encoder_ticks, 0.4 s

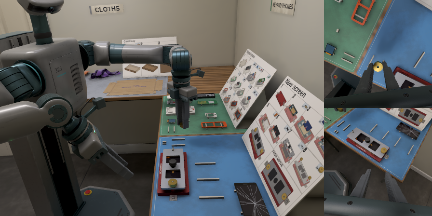R joints 120 84 -118 135 -94 58 14, 493 -337 131, 42 33 -85, 63 -78 0, 42. L joints 85 18 -79 97 -94 100 126, 591 22 92, 0 1 -100, 74 -67 -1, 27. Torso joints 636. Camera 770 -854 576, -26 87 -42, 96 26 -7
3411,3000,708,3588,975,2704,2208,42,3011,2251,1148,3148,977,3187,3483,27,636

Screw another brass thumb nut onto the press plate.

3412,2999,708,3589,975,2704,2210,42,2999,2117,1138,3079,952,3178,3798,17,636
